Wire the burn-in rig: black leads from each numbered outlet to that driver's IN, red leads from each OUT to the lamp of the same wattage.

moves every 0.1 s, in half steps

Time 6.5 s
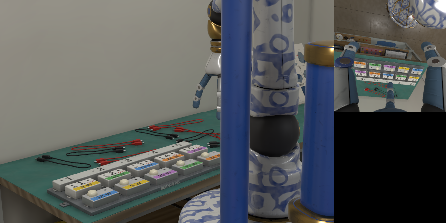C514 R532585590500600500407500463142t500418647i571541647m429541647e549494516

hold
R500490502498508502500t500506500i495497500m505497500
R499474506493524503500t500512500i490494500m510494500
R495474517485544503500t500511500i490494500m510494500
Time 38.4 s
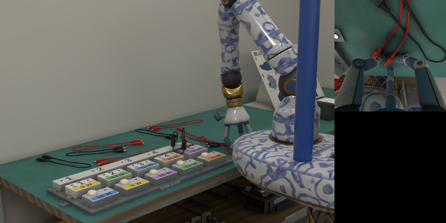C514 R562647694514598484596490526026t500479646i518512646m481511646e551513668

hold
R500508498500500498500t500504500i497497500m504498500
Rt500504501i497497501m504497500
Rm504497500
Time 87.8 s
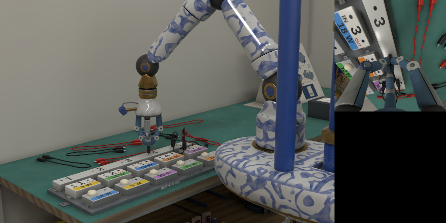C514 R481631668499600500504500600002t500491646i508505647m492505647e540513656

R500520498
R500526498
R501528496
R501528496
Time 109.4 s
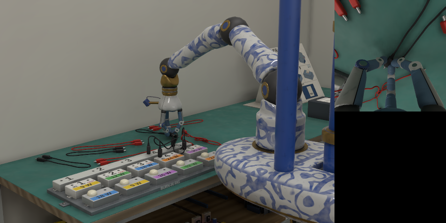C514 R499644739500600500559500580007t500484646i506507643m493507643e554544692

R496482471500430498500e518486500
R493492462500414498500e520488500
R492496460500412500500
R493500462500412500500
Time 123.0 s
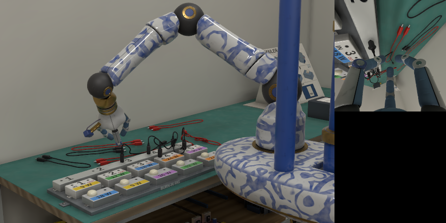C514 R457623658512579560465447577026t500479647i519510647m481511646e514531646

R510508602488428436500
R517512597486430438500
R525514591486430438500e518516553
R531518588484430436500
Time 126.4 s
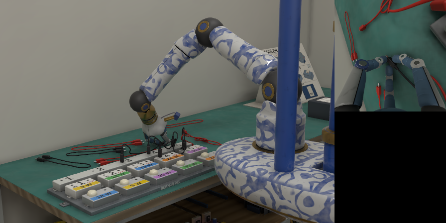C514 R492648720529574560468567433016t500484647i515505645m485505646e532544681

Rt500505500i496502501m504501501
Rt500505500i496502501m504501501
R502506502t500501499i499504500m501503500
Rt500509495i489498495m510498495
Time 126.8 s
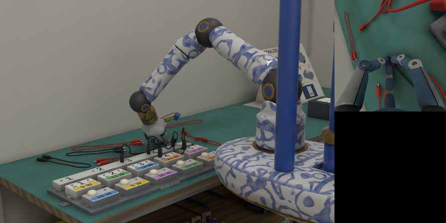C514 R492648720529574560468567433010t500487647i513503645m487503646e532544681

Rt500516490i480493488m519493488
Rt500521487i475490483m525489483
Ri476490484m524490484
Rt500519489
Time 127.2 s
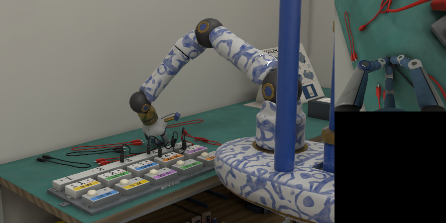C514 R492648721529574560468567433006t500489645i511502644m489503644e532544681

hold
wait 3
R502496500
R502490500
R500480500
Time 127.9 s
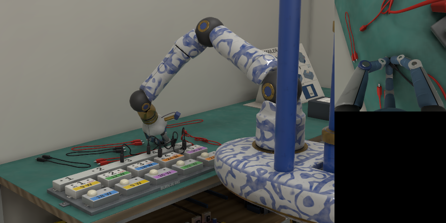C514 R493647721529574560468567433006t500490645i511503644m489503644e533543680

R498474498500502502500
R495462497504510511500
R489448494508518522500
R474436478511528537500e519456485
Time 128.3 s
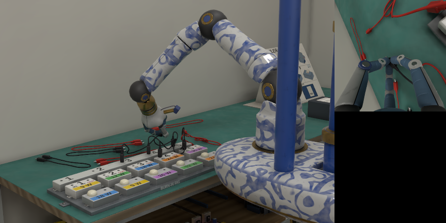C514 R491638719525575560454564439006t500490645i511503644m489503644e535537678

R457432461514540552500
R443434440514550564500
R436440420513554570500
R440450402510556571500e496460456
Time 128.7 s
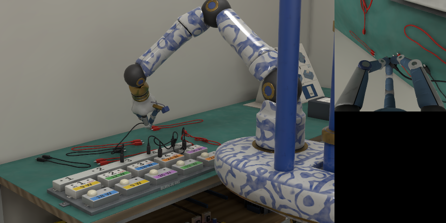C514 R478624705511578561412536470006t500490645i511503644m489503644e537527672

R448460392506558571500e494464458
R456470385502556570500e493466456
R465478381498554569500
R476486375495554566500
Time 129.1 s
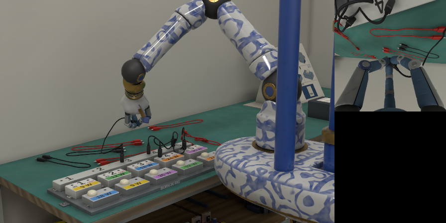C514 R469618680495579561401486510006t500490645i511503644m489503644e535520662

R485492373491554565500
R493502374487552563500
R501510374485552562500e482488456
R509518385485548556500e479498463
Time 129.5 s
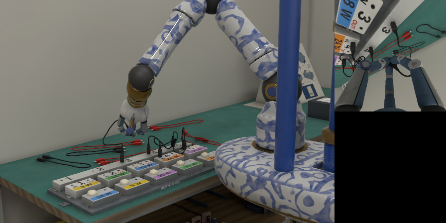C514 R469619653481579558428449546006t500490645i511503644m489503644e532515651

R512526398484544552500e474504466
R514534419485536546500
R514540442487528536500
R509538465489520522500
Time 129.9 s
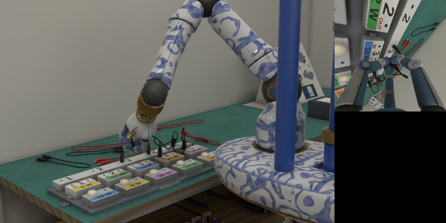C514 R471627637471578556459437566006t500490645i511503644m489503644e526517644

R505532483493512513500
R503520495
R502508498
R500502500
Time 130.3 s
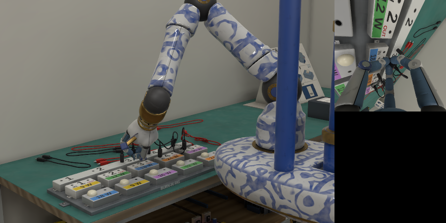C514 R472630636471578556464437568006t500490645i511503644m489503644e522520643

hold
hold
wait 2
R499506504507500504500
R497514505513500507500
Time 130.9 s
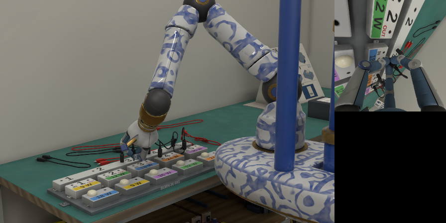C514 R472631637469575558465434566006t500490645i511503644m489503644e521520643

R497520504511500506500
R500520502
R502516500
R500512500
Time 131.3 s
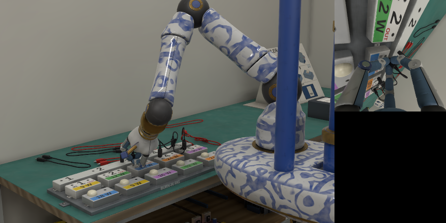C514 R471635637468573561466431564006t500490645i511503644m489503644e517524641

R500514500
R500514502t500515491i475491483m523489484
R499518504
R499520504t500511493i475489482m524488483
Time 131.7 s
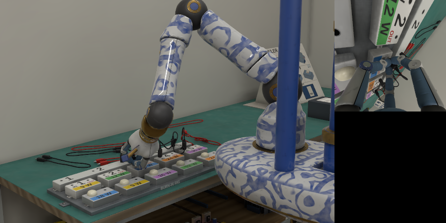C514 R472637636467572561466431564002t500496642i511504644m489503644e516526641

hold
R496512507t500508496i476490484m525489482
hold
Rt500511493i477489484m524490484
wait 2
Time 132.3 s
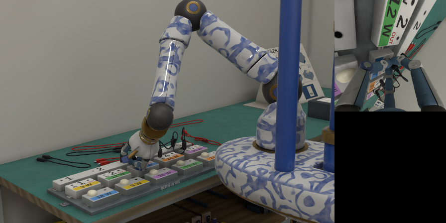C514 R472638636467572561466431564001t500497641i510504644m489503644e515527641

R499504504t500505497i488494493m513495493
R500500500t500500501i499500500m501500500
R500496500t500499500i500501500m499500500
R500494500496500497500t500498500i501501500m499501500
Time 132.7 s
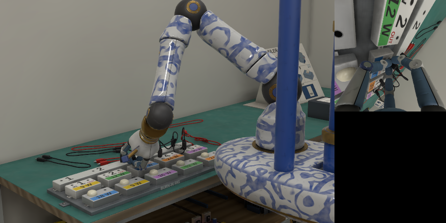C514 R472637636468573561466431564005t500496642i512504645m487503645e515526641

R499488506482500490500t500497499i501501499m499501499e532480535
R498482510465500481500t500497500i502501499m499501499e555470560
R497480514456500477500t500490502i505505500m496505500
R493482513452500476500t500489504i506506502m495506502
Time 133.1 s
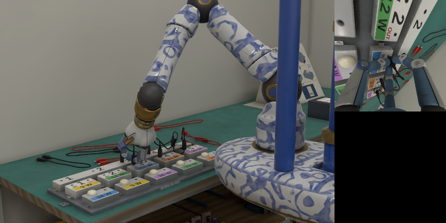C514 R472635637479589541458454579014t500489643i515507644m484506645e524521650

R493482513452500476500t500490504i504505502m497505502
R493482513453500478500t500493503i501502502
R493484513453500478500e533538582
R496488511455500479500m500501500e523552580
